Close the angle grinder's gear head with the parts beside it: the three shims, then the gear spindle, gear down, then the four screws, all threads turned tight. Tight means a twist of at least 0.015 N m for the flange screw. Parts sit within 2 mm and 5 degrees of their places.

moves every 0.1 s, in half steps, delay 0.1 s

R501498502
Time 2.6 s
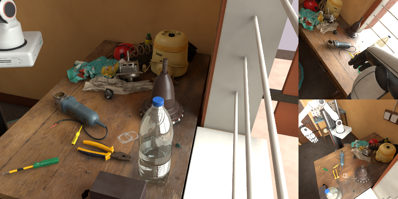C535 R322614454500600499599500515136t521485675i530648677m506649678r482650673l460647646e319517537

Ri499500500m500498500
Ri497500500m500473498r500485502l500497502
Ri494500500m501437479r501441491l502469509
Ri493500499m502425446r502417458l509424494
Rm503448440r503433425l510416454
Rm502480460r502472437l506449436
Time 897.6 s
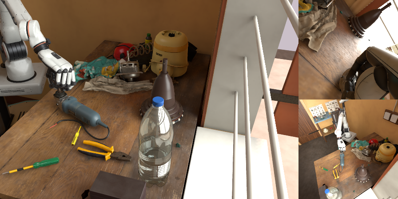C535 R406672512493596472597500477000t524555655i526577657m509562594r486558584l470558575e317584612

Rm500501496l500501497
Rr499502498l500501498
hold
Rm500501499r499502498
Rt502504498i501496498r500501499
R500498500500498500500t500501499i500499499r500499500
R500498500500494500500t500499500i500501500m500499501
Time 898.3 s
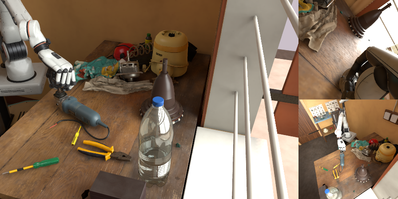C535 R406672512494596472598500478000t524555655i526577657m509564589r486561580l469559572e317584612

R498498501500476500500t500498500i500502500
R498498501500458500500
R498500501500448500500i499502500m500499504r500499503l501498503
R498500500502446499500m500499508r500499506l500499505
R498500500504444499500m500499505r500499504l501496505
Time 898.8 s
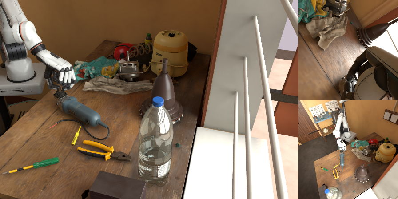C535 R407672512503595470599501511000t524553655i526580657m509562593r486559582l469558574e319585606

R498500500502444500500m500500509r500499508l501498506
R498500501502464500500l500500504
Rt501500500m500501507r500500506l501500505
R498500500502496500500r500500503l501500502
R500500500l501500502
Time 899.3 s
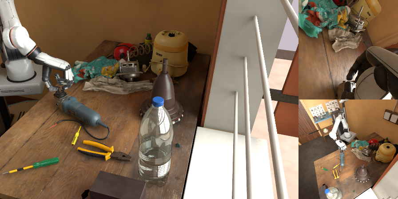C535 R407672512512595473591500542000t524553655i526580657m509562604r486557592l470556583e322587598

Rr500500501l500500502
hold
hold
R500498502500502500500t500504500i501495500
R500498502500508500500t500505500
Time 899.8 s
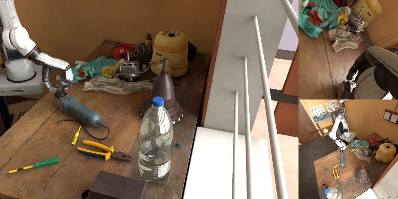C535 R407672512512596473590500543000t525553655i526580657m509562605r486557594l469556585e322587598

R500498502500526500500i501495500
R500498502500544500500t500501499i500499499
R501500502498552500500t500503498i500497498m500500498r500500498l501500498
R501500502498552500500t501505497i501495497m500499495r500500496l501501496
R500498500498552500500i501495497r500500496
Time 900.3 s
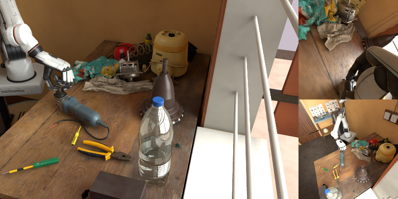C535 R407672512503596472599500510000t524555655i526577657m509562604r486557593l470556584e319585607

R500498500498550500500t502506497i501494497m500500495r500500496l501501496
R501498502496532499500m500500495r500500496l501501497
R501498502496512499500m500500496r500500496l501501497
Rm500500496r500501496l500501497
Rm500500496r500501496l500500497
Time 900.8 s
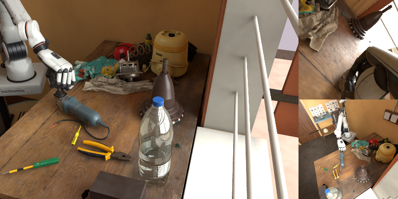C535 R406672512495596472598500480000t524555655i526577657m509561596r486557586l470558578e317584611

Rt501506497l500500498
Rt500503499i500498499m499500500r499500500l501500500
R500498502500496500500t500499500i500501500m500500503r500500502l501500502
R497498503500482502500
R497500503500464500500t500498500i500502500r500500501l500500501
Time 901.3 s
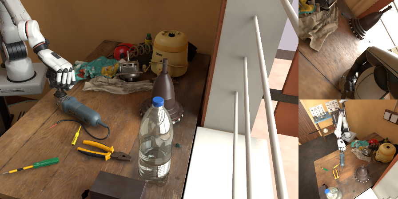C535 R406672512495596471599500483000t524555655i526577657m509561594r486558585l470558577e317584611

R498500501500452500500i500502500
R498498500502448499500m500500502r500499502l500499502
R498498500502444499500m500499504r500500503
R498500500502444500500m500498505r500498504l500500502
R500500500504458501500m500499505r500500503l500500502
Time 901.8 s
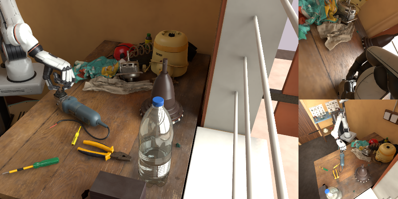C535 R407672512509595471595500530000t524553655i526580657m510561598r486557588l469557579e321586601

R500500500504480501500r500500503l500500502
Rm499501503r500500503l500500502
Rl500500502
Rm500501502r499500502
Ri499500500m500501502l501499502
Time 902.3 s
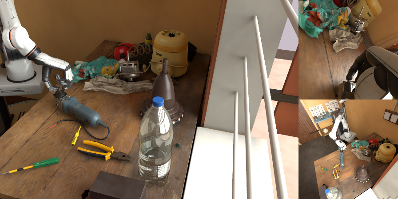C535 R407672512512596474590500543000t524553655i526580657m509561604r486556593l469557582e323588598

Rt500505500i500495500m500501502r500501501l501499502
R500498502500502500500
R500498502500516500500t500501500i500495500
R501500502500536500500t500501498i500499498m500501500r500500499
R501500502498550500500t501504497i501497497m500500496r500500496l500500497
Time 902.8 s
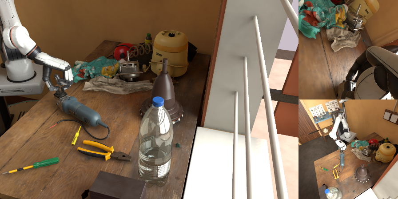C535 R407672512508596473595500531000t524555655i526577658m509561605r486557594l470556584e321587601

R501500502498556500500t501506496i501495496m500499495l501501496
R501498502498554500500t501506497i501495497m500500495r500500496
R500498502496550501500m500500495r500500496l501501496
R500498502496544499500m500500495r500500496
R501498502498524500500i501494497m500500496r500501496l500501497
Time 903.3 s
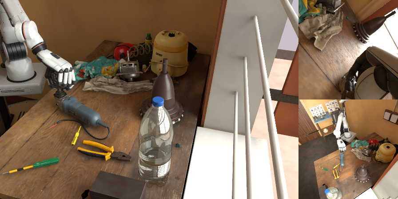C535 R406672512495596472598500483000t524556654i526577657m509561597r486557587l470557578e317584611

Rm500500496r500501496l500501497
R500498500498500500500m500500496r499501496l500501497
hold
Rm500501497r499501497l500501497
Rt501504498i501496498m500501499r500501499l500500499
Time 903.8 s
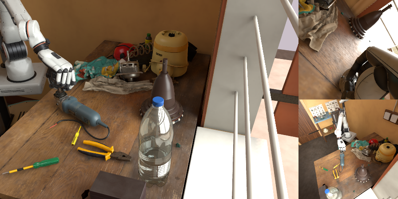C535 R406672512494596472598500480000t524555654i526577657m509562591r486558581l469559574e317584612

R500498502500498500500t500501500i500499500m500500501r500500501l500500501
R498498501500492500500t500499500i500501500
R498498501500474500500t500498500i500502500
R498500501500458500500
R498500501500450500500i499502500m500500503r500499503l501498503
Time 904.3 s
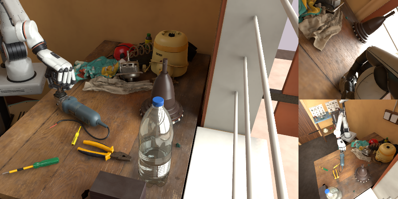C535 R406672512499596471600500498000t524554655i526579657m509562592r486558582l469559575e318585609

R498498500502444499500m500500508r500499506l501498505
R498500500502442499500i500501500m500500505r500499506l500500504
R498500500502446500500m500500503r500500506l500500504
R500500500504466501500m499500503r500501504
R500500500r500500503l500500502
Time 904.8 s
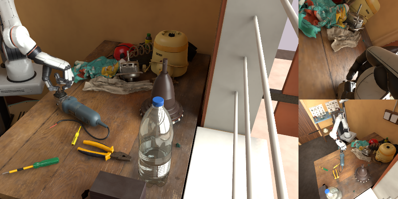C535 R407672512513595473590500543000t524553655i526581657m509561599r486557591l469557581e322587598

R500500502502498500500m500500503r500500502l500499502
Rm500500503
Rm500500503r500500501l501499501
Rt501502500i500497500m500501504l501499502
R500498500500502500500t500505500i500495500
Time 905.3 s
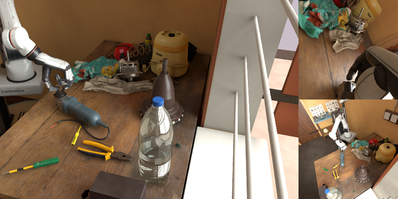C535 R407672512513596474590500544000t524554655i526580657m509561604r486557593l470556584e323588598

R500498500500506500500i500495500
R500498502500524500500t500500499i500499499
R501500502500544500500t500502498i500498498m500500498r500500498l500500498
R501500502498554501500t501504497i501496497m500499495r500500496l501500496
R501498502498556501500t501505497i501495497r500500496l501501496
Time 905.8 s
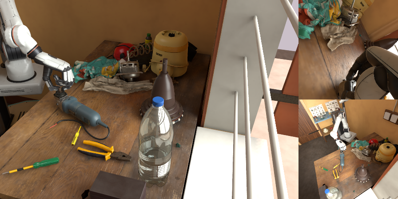C535 R407672512504596472599500516000t524555654i526577656m509562603r486557592l470555583e320586604

R501498502496554499500t501506497m500500495r500500496l501501496
R500498502496552499500m500500495r500500496l501501496
R500496502496538499500m500500496r500501496
Rm500500496r500501496l500501497
R500496502498502500500m500500496r500501496l500501497
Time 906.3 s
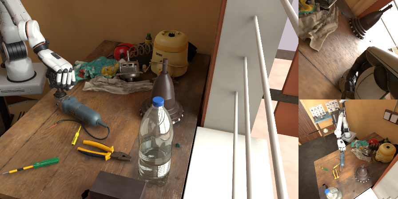C535 R406672512494596472598500479000t524555654i526577656m509561596r486557585l470557577e317584612

Rm500500496r499501496l500501497
Ri501495498m500501496r499501497l500501497
hold
Rm500502498r500502498l500501498
R500496502
hold
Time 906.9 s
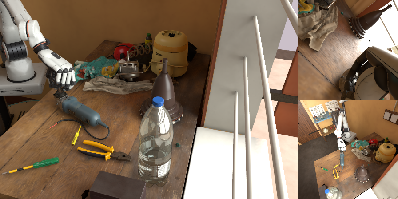C535 R406672512494596472598500479000t524555655i526577656m510564589r486560579l469559572e317584612

Rm500501499r499502499
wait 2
Rt501503499i501498499
R500496502500494500500t500501500i500499500r500499500
R500496502500478500500t500499500i500501500
R498498501500460500500t500498500i500502500
R498500501502450500500i500502500
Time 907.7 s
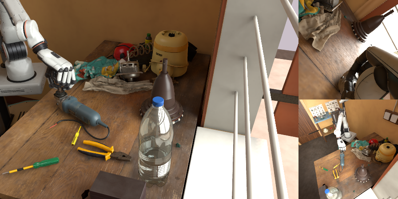C535 R406671512498596470600500495000t524554655i527578656m510564589r486560579l469559572e318585610

R498500501502444499500t500499500i499502500m500498507r500500505l501498505
R498500501502442499500m500499508r500498505l500498504
R498502501502442500500m499500508r500498510l501498508
R498502500504460501500m499501506l501499504
R498502500504484501500m499501505r500499506
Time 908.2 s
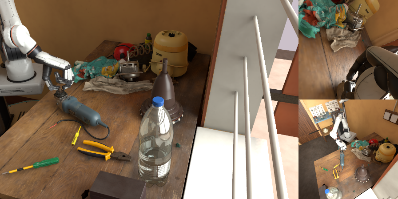C535 R407671512513595473590500543000t524553655i526580657m509563598r486558590l469556580e322587599

Rm500500503r500500503l500500502
R500500502m500500503r500500502
Rl500500502
Rm500500502l501500502
Rm500499502
R500500502l501499501
Ri501500500
R500500502m499500501l500500501
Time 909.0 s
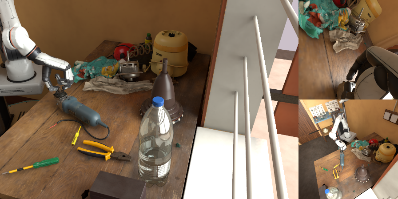C535 R407672512513596474590500544000t524553655i526580657m509562604r486557593l470556583e323588598

Rr500500501l500500501
Ri499500500m500500501
Ri499500500
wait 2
Rt500504500i500496500
R500498502500506500500t500505500i500495500
